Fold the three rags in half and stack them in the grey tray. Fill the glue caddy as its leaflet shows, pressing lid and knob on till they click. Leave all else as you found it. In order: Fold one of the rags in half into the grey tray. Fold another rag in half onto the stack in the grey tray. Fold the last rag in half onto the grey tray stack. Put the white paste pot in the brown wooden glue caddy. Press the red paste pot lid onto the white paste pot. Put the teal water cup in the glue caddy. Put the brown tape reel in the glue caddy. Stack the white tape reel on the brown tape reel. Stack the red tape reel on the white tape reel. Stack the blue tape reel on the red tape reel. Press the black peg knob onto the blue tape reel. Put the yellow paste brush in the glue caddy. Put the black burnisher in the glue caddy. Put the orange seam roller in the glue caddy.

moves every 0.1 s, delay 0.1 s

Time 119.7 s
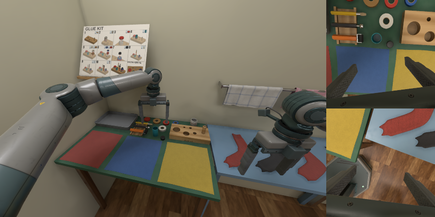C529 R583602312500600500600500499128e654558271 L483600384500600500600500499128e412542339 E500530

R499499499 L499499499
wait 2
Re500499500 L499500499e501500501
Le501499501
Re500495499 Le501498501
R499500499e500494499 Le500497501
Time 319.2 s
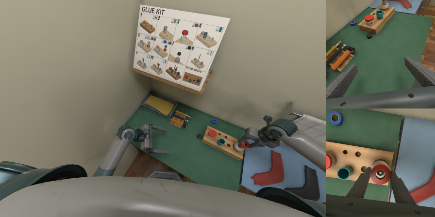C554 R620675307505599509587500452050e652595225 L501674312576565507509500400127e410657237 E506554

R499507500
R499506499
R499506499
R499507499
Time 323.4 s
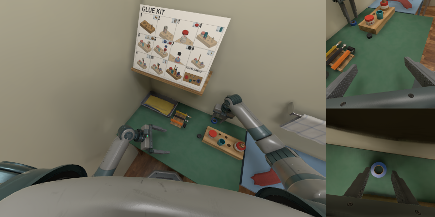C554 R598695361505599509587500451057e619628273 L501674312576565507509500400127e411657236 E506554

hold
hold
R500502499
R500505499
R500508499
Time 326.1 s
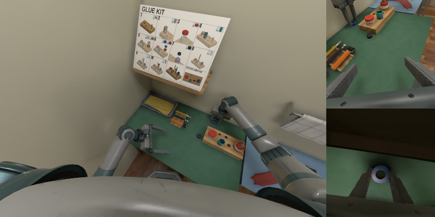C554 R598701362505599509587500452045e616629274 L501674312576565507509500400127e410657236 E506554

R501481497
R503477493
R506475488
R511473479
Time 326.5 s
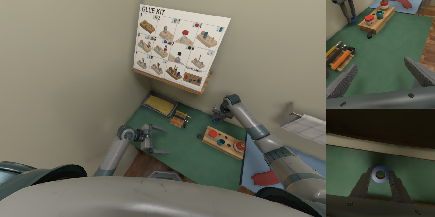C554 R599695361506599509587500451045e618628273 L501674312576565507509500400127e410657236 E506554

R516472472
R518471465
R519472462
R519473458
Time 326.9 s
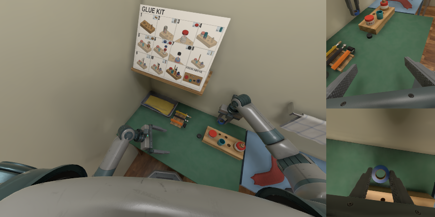C554 R604685351506599510587500451045e626625266 L501674312576565507509500400127e410657236 E506554

R518475455e531479463
R517476452e532475460
R516477452
R515481453
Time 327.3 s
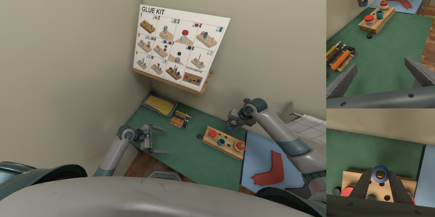C554 R610677336506599510587500451045e636618253 L501674312576565507509500400127e410657236 E506554

R514486455
R512492456
R511496458
R510498460
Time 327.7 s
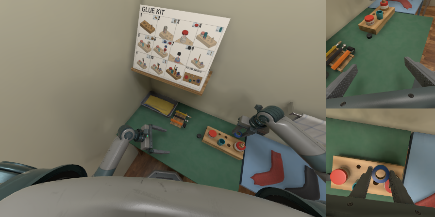C554 R615673321505599510587500452045e645608239 L501674312576565507509500400127e410657237 E506554

R510499464
R508501471
R506503479
R503504487
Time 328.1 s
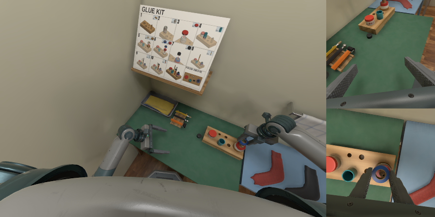C554 R618673311505599510587500451045e651598228 L501674312576565507509500400127e410657237 E506554

R502504492
hold
hold
hold
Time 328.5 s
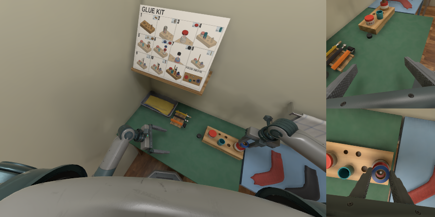C554 R620675307505599509587500452045e652596225 L501674312576565507509500400127e410657237 E506554

hold
R499502499
R499505500
R499507500
R499507500
R499507499
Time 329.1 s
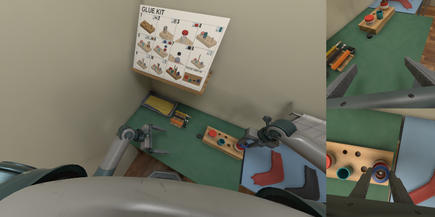C554 R620676307505599509587500452045e651597225 L501674312576565507509500400127e410657237 E506554

R499507499
R499507499
R499507499
R499507499
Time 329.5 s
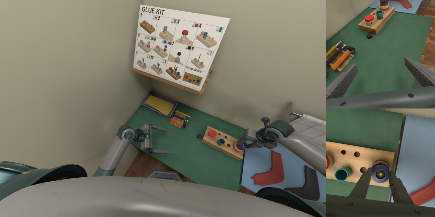C554 R620679307505599509587500452045e650598225 L501674312576565507509500400127e410657237 E506554

R499506499
hold
R500501499
hold
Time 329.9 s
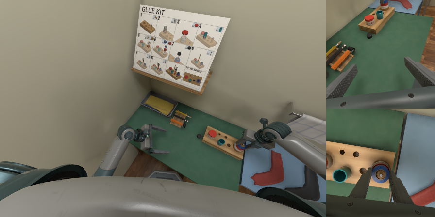C554 R620681307505599509587500452045e650600225 L501674312576565507509500400127e410657237 E506554

hold
R500500499500500500510
R500500499500500500509
hold
hold
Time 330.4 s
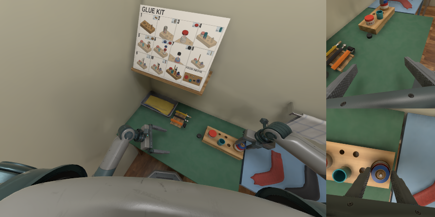C554 R620682307505599509587500452054e650600224 L501674312576565507509500400127e410657237 E506554

hold
hold
R499495499
R499490499
R499483500
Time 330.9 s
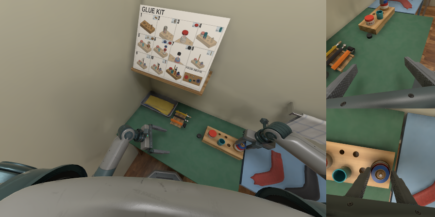C554 R620681307505599509587500452054e650600224 L501674312576565507509500400127e410657237 E506554

R497479500500499500500
R489481503500495500500
R481486506500490500497
R471493511500484500500
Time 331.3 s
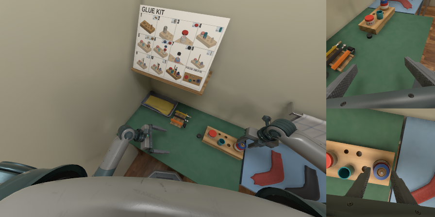C554 R618675308505599509589500454054e651596225 L501674312576565507509500400127e410657237 E506554

R465498513500480500500
R462501515500478500500
R461501515500478500500
R460501515500477500500
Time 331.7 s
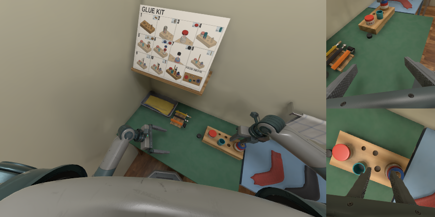C554 R607675313503599510597500476051e648603231 L501674312576565507509500400127e410657237 E506554

R460501515500477500500
R460502515500477500497
R461503515500478500500
R461504514500477500500
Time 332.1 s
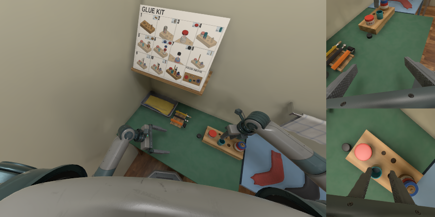C554 R594676318500599510600500503048e643611241 L501674312576565507509500400127e410657237 E506554

R462505514499477500500
R462505513499477499500
R462506513498478499500
R462506513498478499500
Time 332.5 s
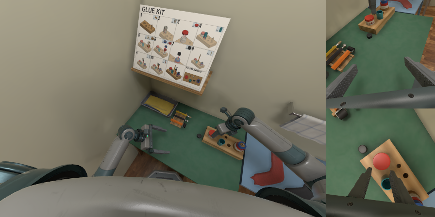C554 R583677323498600509596500527048e637618251 L501674312576565507509500400127e410657237 E506554

R463506513498478500500
R464506512498478500500
R466508511498478499500
R472512509498481498500
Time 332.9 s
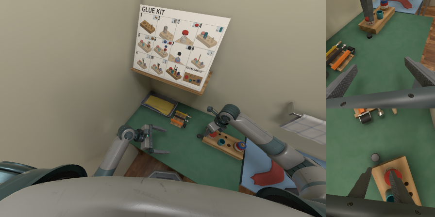C554 R569680328497600505584500554048e629623261 L501674312576565507509500400127e411657236 E506554

R480517507497484498500
R487521505497487497500
R492523503498490498500
R495523501499494498500
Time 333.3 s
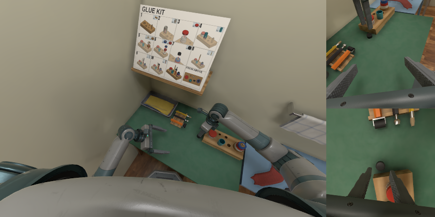C554 R562686330499600501572500569048e623626269 L501674312576565507509500400127e411657236 E506554

R497522500
R498518500
R499514499500500500500
R500508499
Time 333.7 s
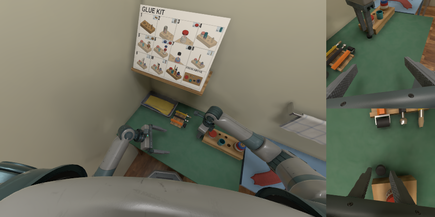C554 R561694331500600500570500572048e620628270 L501674312576565507509500400127e411657236 E506554

R500503499
hold
hold
R500503500
R500507500
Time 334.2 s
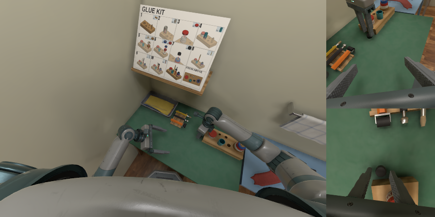C554 R561695331500600500570500572048e620629269 L501674312576565507509500400127e411657236 E506554

R500510499
R500510499
R500511499
R500510499
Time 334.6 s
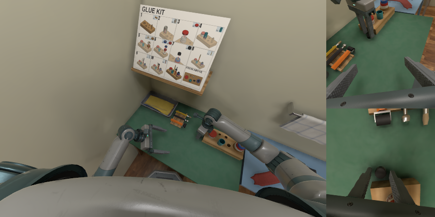C554 R561699331500600500570500572048e619629269 L501674312576565507509500400127e411657236 E506554

R499507499
hold
hold
hold
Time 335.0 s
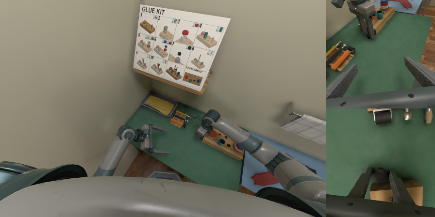C554 R561701331500600500570500572048e618630268 L501674312576565507509500400127e411657236 E506554

R500499499500500500460
R500499499500500500460
R500499499500500500469
hold
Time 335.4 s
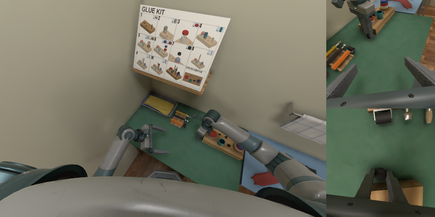C554 R561702331500600500570500572031e619630268 L501674312576565507509500400127e411657236 E506554

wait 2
R499495500
R499489500
R499481500
R499476499
R499472499
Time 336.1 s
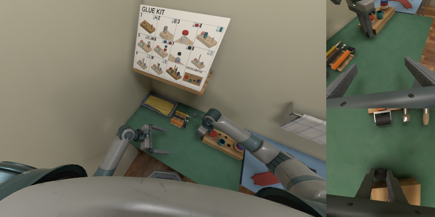C554 R561698331500600500570500572031e619629269 L501674312576565507509500400127e411657236 E506554

R501469498500502500500
R505467496500505500500
R510465493500509500500
R517467490500511500500
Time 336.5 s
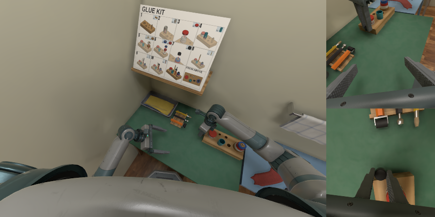C554 R562687330500600501572500569031e621627270 L501674312576565507509500400127e411657236 E506554

R524471487499513500500
R532479485499515500500
R538485483499517500500
R542489481500517500500
